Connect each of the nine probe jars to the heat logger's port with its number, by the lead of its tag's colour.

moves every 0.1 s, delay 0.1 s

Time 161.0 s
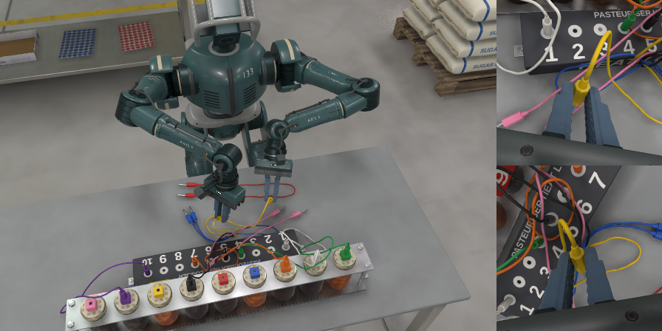C549 R475767429486596477416501554014e418704479 L513776451491575435401500514013e587726516

R461478463481479509500e467491511 L491500478486500502500
R466480464480480507500e466495512 L491501478486500501500
R471481466479480505500e464500512 L491503479487500501500
R475482467479480504500e463506511 L492505481490500502500
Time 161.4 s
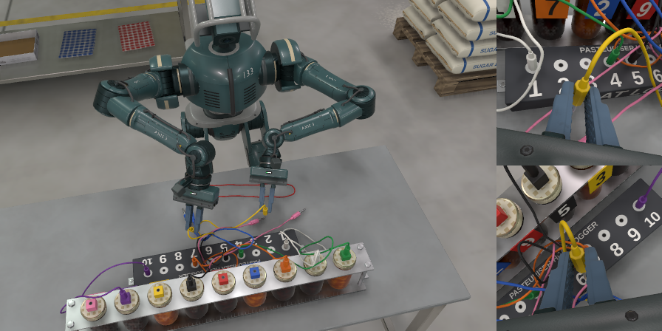C549 R458758413487583446403501525014e403700484 L509776441489559420401500514013e584731512

R478483469479480502500e460517508 L494507483493500501500
R481486472480480500500e460522508 L497509486496500500500
R484491475482482499500 L498510489
R487498477486487499500 L499508492
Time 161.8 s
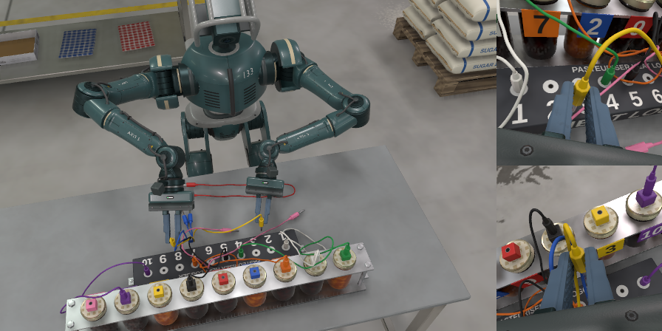C549 R448751399505562422400501494014e386706488 L506779433488550414401500514013e580737509

R490504480491492499500 L500505496
R492507484495496499500 L500502498
R494507489
R497504495 L500500500
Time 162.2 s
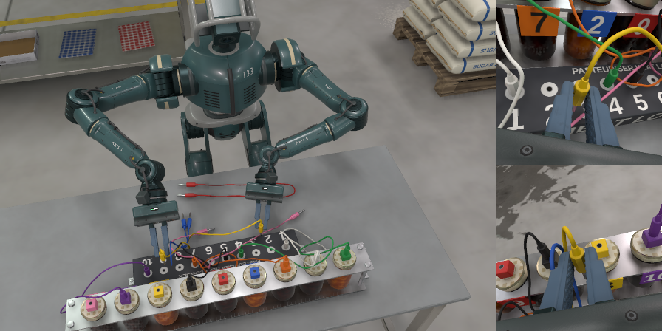C549 R443752390518550415402500479014e379713489 L505782431488550414401500514013e579739508

R499502499500500500500
R500500500
hold
R500500498 L500500499
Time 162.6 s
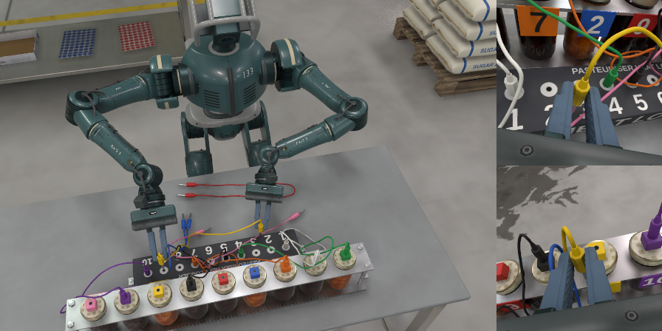C549 R442753389518549415402500479014e379714488 L505782431488550414401500514013e579739508

R498500491 L498500492
R497500483 L495501484
R496501478 L494503480
R496502479 L494503481
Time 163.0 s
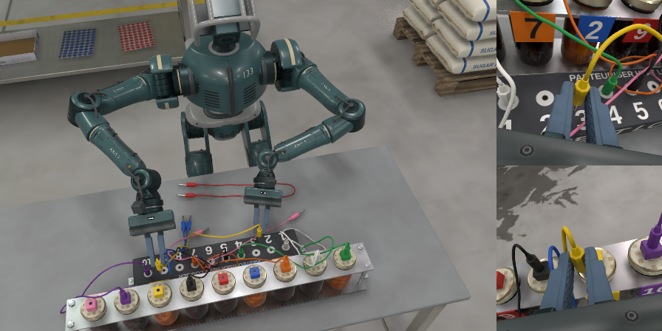C549 R441753382518550415402500479014e383714486 L504782425488550414401500514013e576740506

R496502482 L495503484e490499493
R497502487 L497503488
R498503492 L499504493
R500504497e500508497 L499505497
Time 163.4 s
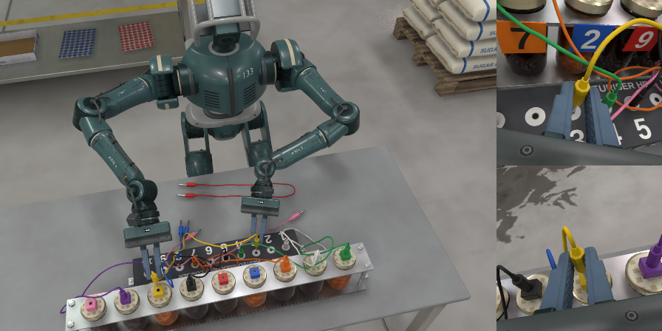C549 R440754376518549415402500479014e386716483 L502784419488550414401500514013e572740504

R500506498 L499506499
R499507498 L500507499
R501509499 L501509499
R501510500 L500510500
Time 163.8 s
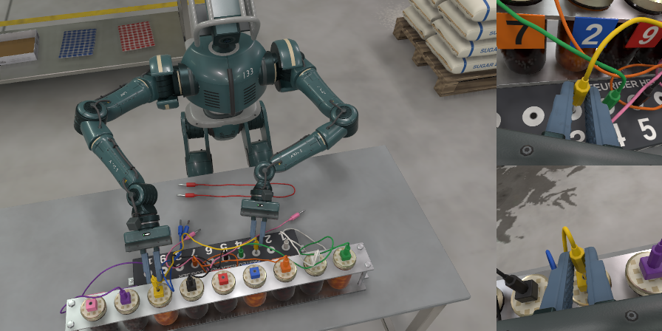C549 R440757376518549415402500479014e386719483 L502787419488550414401500514013e572742503

L500507500
hold
R500501501
hold
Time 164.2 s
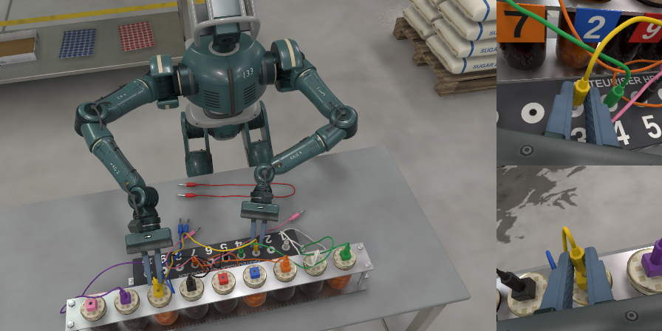C549 R440759376518549415402500479014e386720482 L502788419488550414401500514013e572743503

R500502500 L500502500
R500508500502500501500 L500508499502500500500
R500515499503500501500 L500515499503500500500
R500520499504500501500 L500518500503500499500
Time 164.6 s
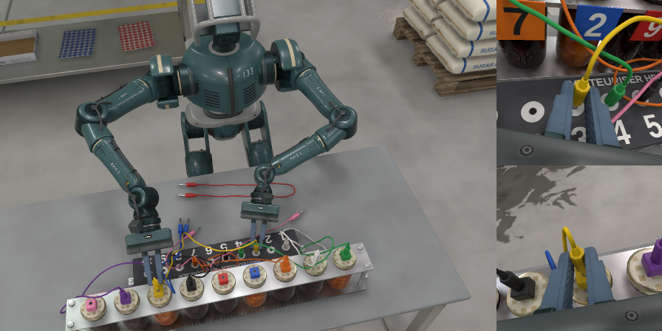C549 R440760376518549415402500479014e386720482 L502790419488550415401499514013e571744503

R500520500 L500519500
R500525499 L500524500e497506499
R500528499 L500523500
R500522499 L500520500
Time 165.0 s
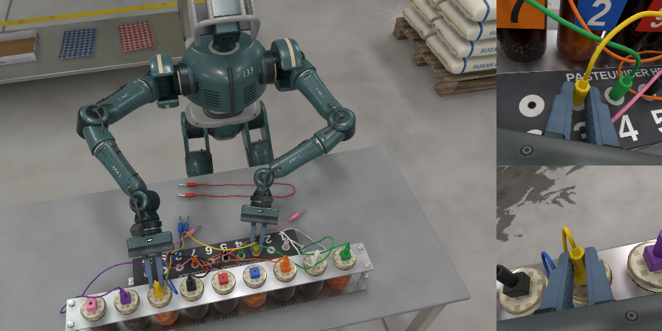C549 R440764376518549415402500479014e386723481 L502793419488549414401500513013e570746503

hold
hold
R500512499503500500500 L500512500504500500500
R500505499502500500500e500496501 L500506500503500500500
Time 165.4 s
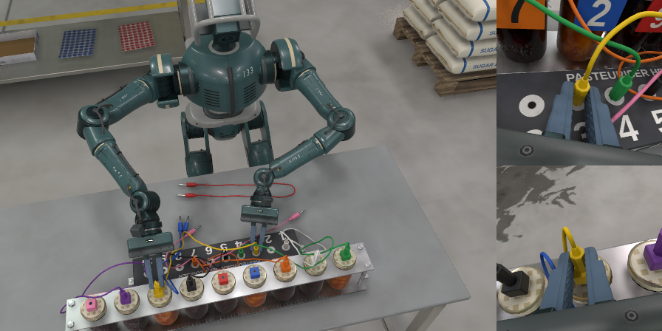C549 R440764376518549415402500479014e386723481 L502793419488549414401500513013e571746503

R500501499501500500500e500494502 L500501500502500500500
R500497499500500500500 L500497500501500500500
R500496499
hold
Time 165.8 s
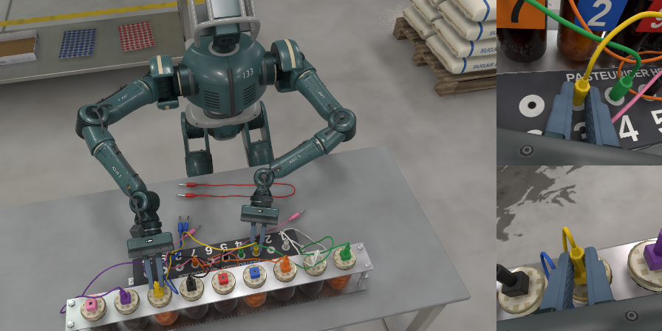C549 R440764375518550415402500479014e386721482 L502793419488550414401500513013e571746503

hold
R500498500499500500522 L500498500499500500522
R500499500 L500499500
L500501500500500500500
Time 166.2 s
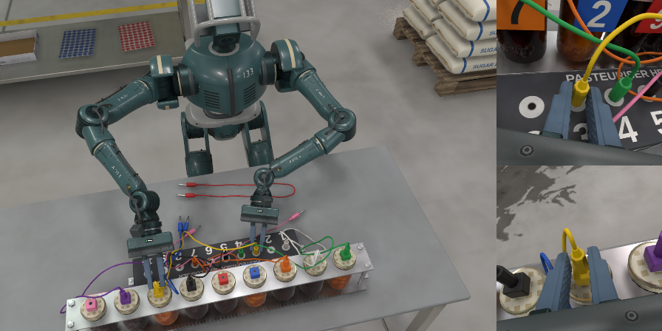C549 R440763376518550415402500479028e386721482 L502792419488549414401500513025e571746503

R500501500 L500502501
R499495505 L500495506
R498487511 L502487511
R497478520 L502480519501501500500
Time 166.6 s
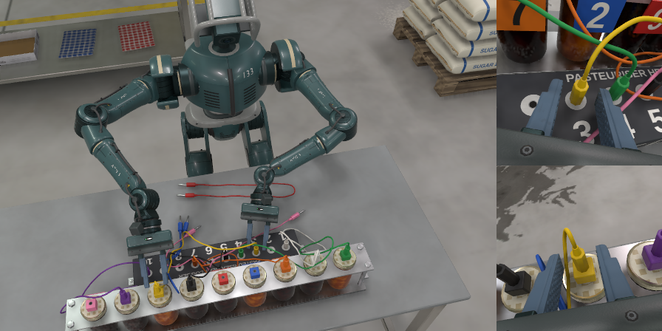C549 R440761377518550415402500479036e385721482 L502791420488550414401500514035e571745504

R497473528502501500500 L502478525503502500500e514480507
R499470536508504501500 L499482525508504499500
R502471543514507502500 L497490522515507497500
R507478548520509503500e505471511 L496500518521510495500
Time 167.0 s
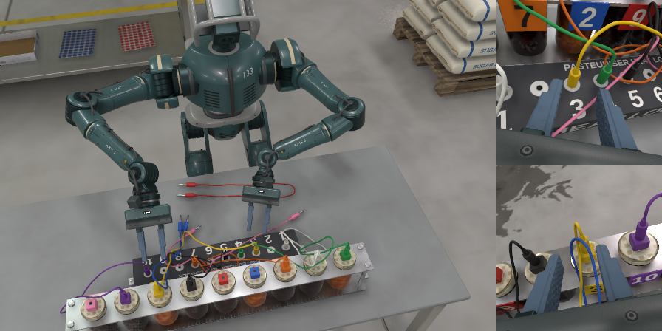C549 R439748393512559420401501485036e378712490 L502782432484560422402500520035e577734507

R510487553525511502500e514471506 L495507517525513493500
R513501558528513501500e516478502 L497509518526514492500
R513516558528513500500e515486498 L501508520526515491500
R513529556528513499500e512494495 L505508521526515488500
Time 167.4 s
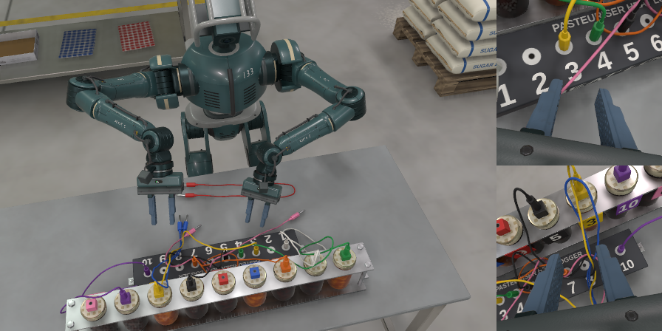C549 R444747418499585447400501504036e384702492 L501786440480587454408501540035e574725506

R512538552526512498500e509502493 L509507522525514487500
R511545546522510497500e505508492 L514505522525515486500
R510545539519509497500 L518503521524515485500
R508535528514507498500 L522502519523515483500
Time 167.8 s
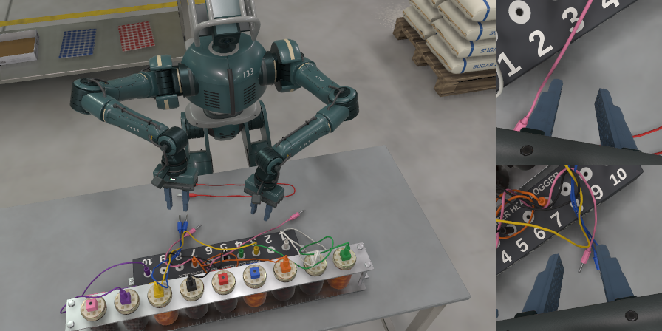C549 R449765438496598479402501520036e386705489 L508787449495600493420500560035e566724503

R505523517508504498500 L526501516521514482500
R503511508504501499500 L529499512520514480500
R501503502 L530499509518514480500
R500500500 L526502505515512482500
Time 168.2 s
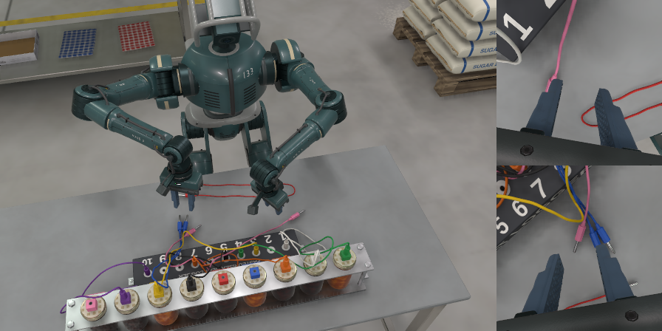C549 R450771443497599486403500523036e386707487 L520787455525595521435500576035e556724499

L522506503511509485500
L514509501506506491500
L506510500502503496500
L502506500
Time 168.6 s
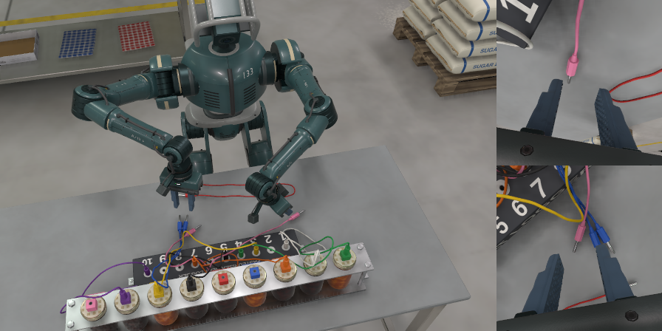C549 R450771443497599486403500523036e386707487 L526791455540587528443500582035e551727497

hold
L500500500500500500500
hold
L501502500
L510510503501499500500
L519519507501498500500
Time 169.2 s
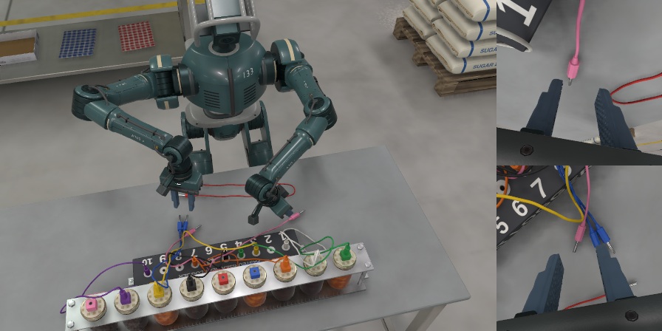C549 R450771443497599486403500523036e386707487 L527792456541587528443500582035e552728497

L520524507500498500500e515508502
L515525505500498499500e508508501
L508521503
L503517502
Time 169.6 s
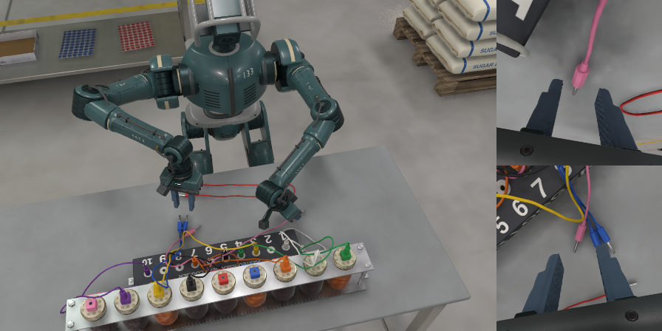C549 R450771443497599486403500523036e386707487 L534802458541586530440500580035e557732498

L500511500
L500508500
L500504500
hold
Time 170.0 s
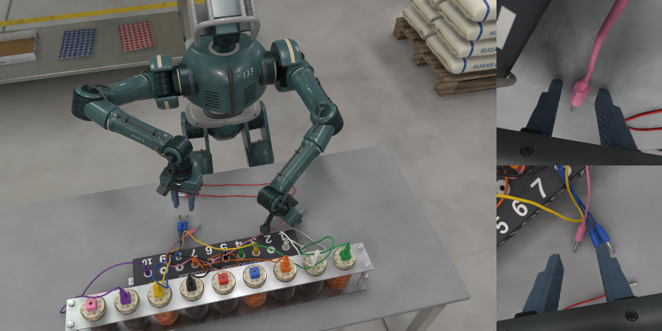C549 R450771443497599486403500523036e386707487 L535806458541586530440500580035e557734497

hold
L500502500500500500464
hold
hold
hold
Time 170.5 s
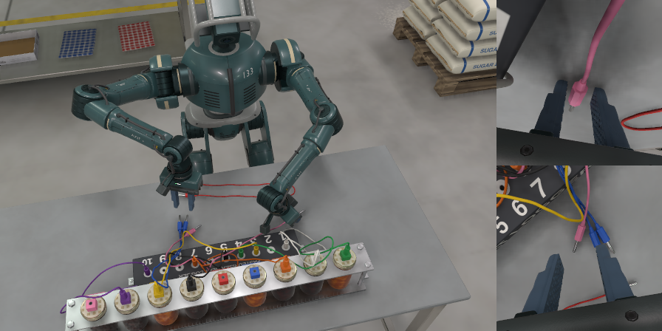C549 R450771443497599486403500523036e386707487 L534806459540586531440499580017e557734497

hold
hold
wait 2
R500504500503503499490
R501507501507506498500
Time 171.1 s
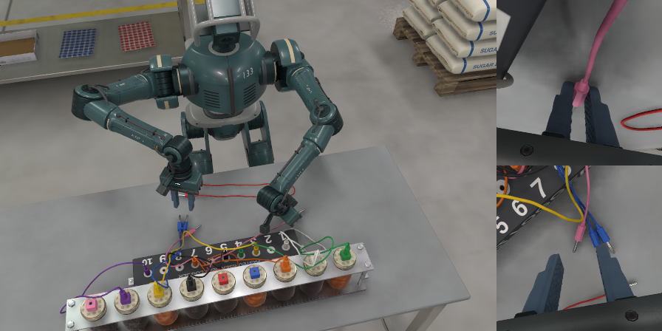C549 R450771443497599487403500524036e386708487 L534806459540586531440499580013e557734497

R501512502512509496500
R502516502516512494500
R502518502518514493500
R503519502519514492500
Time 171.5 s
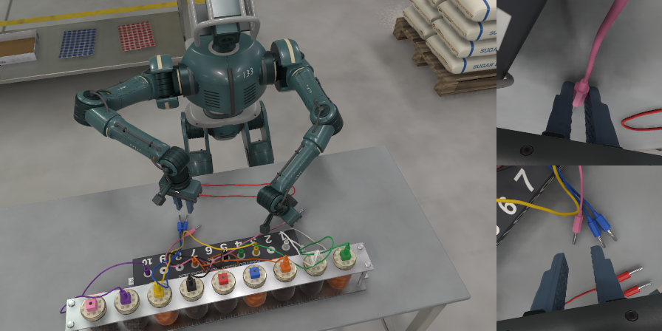C549 R450777444504600507408501539026e388714483 L534806459540586531440499580013e557734497

R503519502519515490500e500517494
R503518502517515489500e497518496
R503518501515513490500
R503517500512510491500
